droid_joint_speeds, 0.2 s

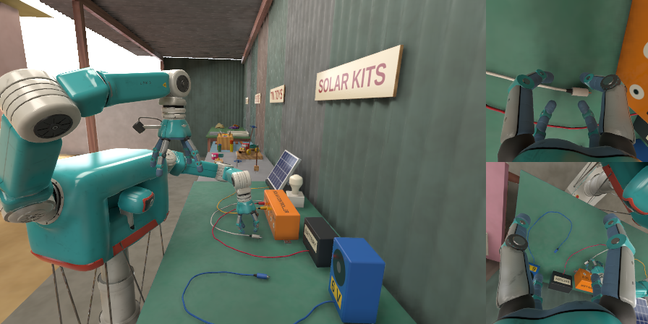R joints 131 49 -81 95 135 -98 -13, 333 -81 381, 0 0 -100, 0 100 0, 126, tips 0 -73 123, 72 0 123, 0 72 123, -72 0 123. L joints 49 59 -44 115 -113 97 118, 442 288 39, 17 4 -99, 48 87 12, 55, tips 0 34 123, 35 0 123, 0 -34 123, -35 0 123. Torso joints 534. Base. Camera 705 -660 545, -29 93 -22, 95 30 2

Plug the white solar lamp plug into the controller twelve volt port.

[0.00, 0.00, 0.00, 0.00, 0.00, 0.00, 0.00, 0.00, 0.000, 0.000, 0.000, 0.000, 0.000, 0.000, 0.000, 0.000, 0.000, 0.000, 0.000, 0.000, 0.00, 0.02, 0.01, -0.01, 0.02, -0.01, -0.07, 0.55, 0.000, 0.000, 0.000, 0.000, 0.000, 0.000, 0.000, 0.000, 0.000, 0.000, 0.000, 0.000, 0.000, 0.000, 0.000, 0.00]
